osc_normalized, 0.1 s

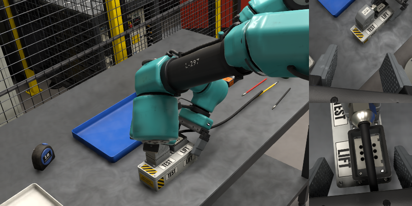R 705 -35 56, 24 68 -69, 94 -33 0, 94. L 670 193 275, 39 -60 -70, -92 -33 -22, 66. Camera 304 823 841, 41 -73 -55, -90 -43 -9

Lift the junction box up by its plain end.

[0.004, 0.007, -0.033, 0.000, 0.000, 0.000, -0.15, 0.030, -0.054, -0.018, 0.037, 0.027, -0.067, -0.40]
